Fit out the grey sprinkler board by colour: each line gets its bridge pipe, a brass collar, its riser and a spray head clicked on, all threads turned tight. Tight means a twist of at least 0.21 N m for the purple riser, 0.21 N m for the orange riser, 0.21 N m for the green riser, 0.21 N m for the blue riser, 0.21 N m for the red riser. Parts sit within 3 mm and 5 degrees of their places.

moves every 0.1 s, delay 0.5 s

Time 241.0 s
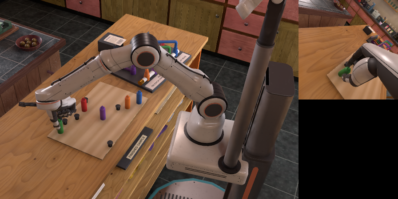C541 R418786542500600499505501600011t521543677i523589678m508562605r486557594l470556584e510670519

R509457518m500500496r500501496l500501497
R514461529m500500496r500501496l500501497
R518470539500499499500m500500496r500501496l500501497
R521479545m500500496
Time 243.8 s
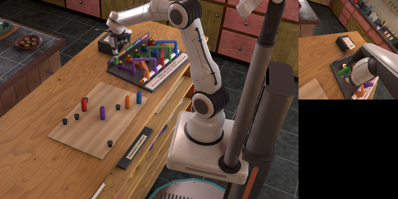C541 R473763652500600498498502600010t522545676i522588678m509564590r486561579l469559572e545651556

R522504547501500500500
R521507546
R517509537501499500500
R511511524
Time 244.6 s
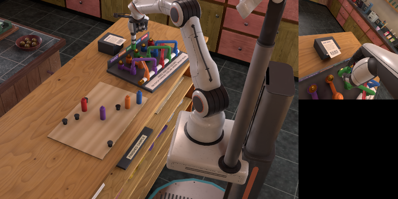C541 R495766695500600498496502600010t522545676i522588678m509564590r486561579l469559572e548664580

R500498498501500500500
hold
hold
R500500499
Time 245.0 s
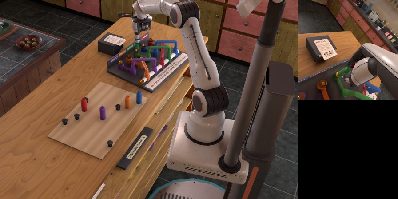C541 R497770700500600498496502600010t522545676i522588678m509564590r486561579l469559572e548667583

R500501497501500501500
R500502497
R500503497
R500504498
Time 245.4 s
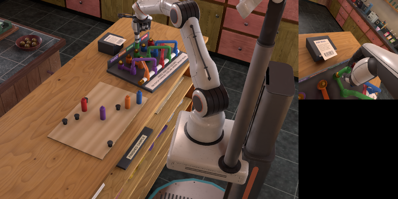C541 R497770700500600499496501600010t522545676i522588678m509564590r486561579l469559572e548666582

R501505499
R501504499t500517495m500500499
R501504499
R500503499
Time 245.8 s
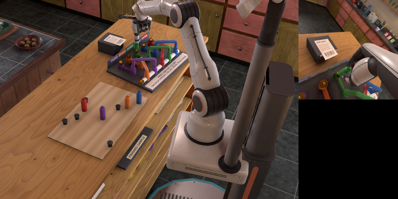C541 R496771699499600500496500600010t522545676i522588678m509564590r486561579l469559572e548666582

R501504499
R501499499
hold
hold
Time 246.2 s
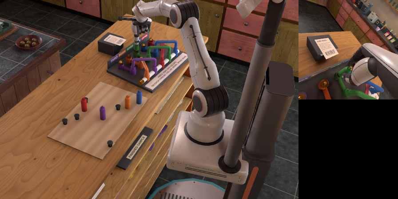C541 R496773699499600500496500600010t521545676i522588678m509564589r486561579l469559572e548667583

hold
hold
Rt502518495
Rt501505499i501495499m500500501r500500501l500500501
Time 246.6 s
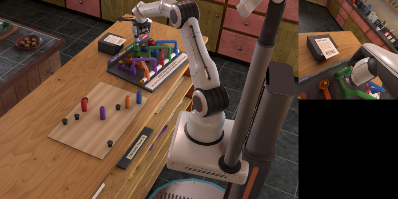C541 R496774699499600500496500600010t521545676i522588678m509564589r486561579l469559572e548667583

Rt500497500i500503500m500500503r500499502l500499502
Rt498496500i501504500m500499504r500499503l501499503
Rt493498500i507503500m500499504r500499503l501499503
Rt486502500i513498500m500500503r500500503
R500498499t483507500i515493500m500500503r500500503l500500502
Rt487510500i511491500
Rt496509499i504492499m500500502l501500502
Rt504509499i498491498r500499501
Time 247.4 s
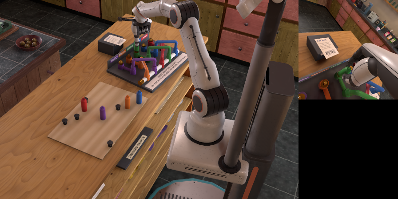C541 R496774699499600500496500600015t518542676i525592678m509563593r486560583l469558575e547667583

Rt508509499i495491498m500500501r500499501
Rt509506500i496494499m500500501
Rt508505500i496495499r500500501l500500501
Rt509504499i495496498m500500501
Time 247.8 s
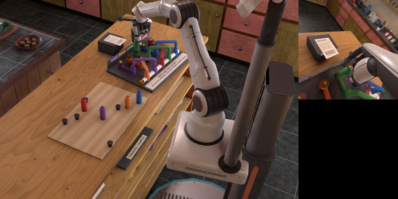C541 R496774699499600500496500600001t501551676i540583678m509563596r486560586l469558577e547667583

Rt510504499i494497498
Rt512504499i494497498m500500501
Rt512505498i493496497r500500501
Rt513506498i493495497
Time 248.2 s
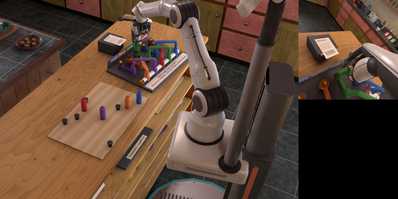C541 R496773699499600500496500600000t504552676i537580678m509563597r486559587l469558578e547667583

Rt512507498i494494498
Rt510508498i495493498
Rt505500500i496501500
Rt503497499i498503499
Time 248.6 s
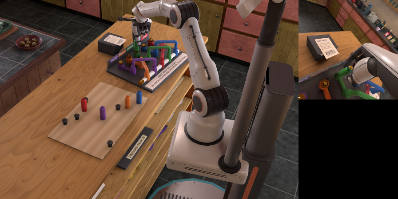C541 R496774699499600500496500600006t510547677i531586678m509563598r486559587l469558579e547667583

Rt502496499i500505500
Rt497498499i504503500
Rt490501500i511499500
Rt484507500i516494500
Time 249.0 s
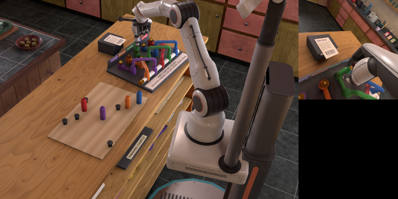C541 R497774699499600500496500600011t518544677i522588678m509563598r486559588l469558579e548667583

Rt484510500i514491500
Rt492510500i507492500
R501499499t501509500i500492499
Rt507509499i495491498
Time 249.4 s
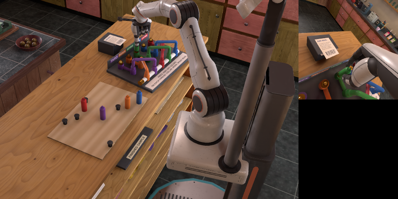C541 R496773699499600500496500600015t516541676i527592678m509563598r486559588l469558579e547667583

Rt508508499i495491498
Rt508505500i496495499
Rt509504500i496496498
Rt510504499i495497498
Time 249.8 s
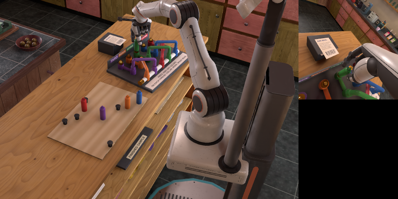C541 R496774699499600500496500600000t502552676i540582678m509563598r486559588l469558579e547667583

Rt511504499i494497498
Rt512504498i493497497
Rt513505498i492496497
Rt513507498i493495498
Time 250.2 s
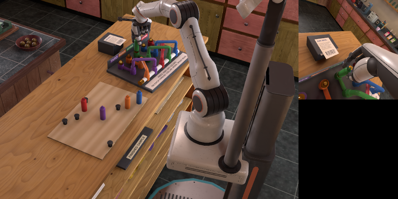C541 R496773699499600500496500600000t504551677i537581678m509563598r486559588l469558579e547667583

Rt511508498i494493498
Rt509509498
Rt503499500i498502500
Rt502496499i500505500
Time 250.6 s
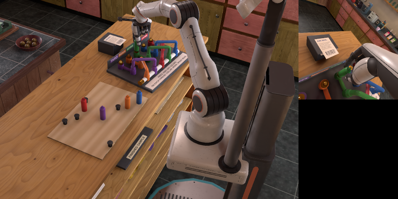C541 R496774700499600500496500600006t510547677i531586678m509563598r486559588l469558579e547667583

Rt499497499i502504500
Rt493499500i508501500
Rt486504500i514496500
Rt483509500i515492500
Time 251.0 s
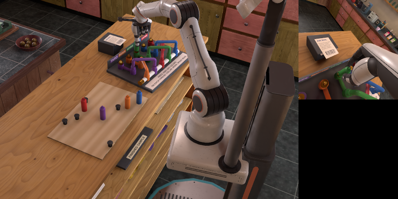C541 R497774699499600500496500600010t519544677i522588678m509563598r486559588l469558579e548667583

Rt489510500i510491500
Rt497509499i502492499
Rt505509499i497491498
Rt508509499i495491498
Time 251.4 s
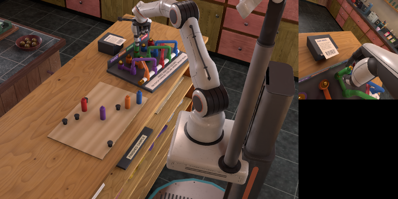C541 R496774699499600500496500600014t512542677i531591678m509563598r486559588l469558579e547667583

Rt508506500i496495499
Rt509505500i496496499
Rt509504499i495497498
Rt511504499i494497498
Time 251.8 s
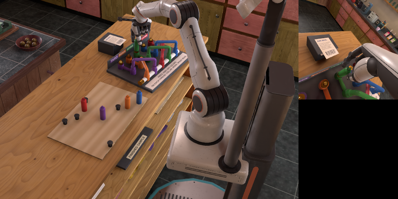C541 R496774699499600500496500600000t502552676i539580677m509563598r486559588l469558579e547667583

Rt511504498i493497497
Rt513505498i493496497
Rt513507498i493495498
Rt512508498i494494498
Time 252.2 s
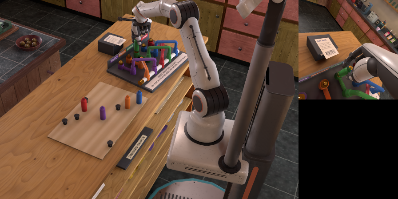C541 R496773699499600500496500600000t505551677i536582678m509563598r486559588l469558579e547667583

Rt510509498i496493498
Rt504500500i497501500
Rt502497499i499504500
Rt501496499i500505500
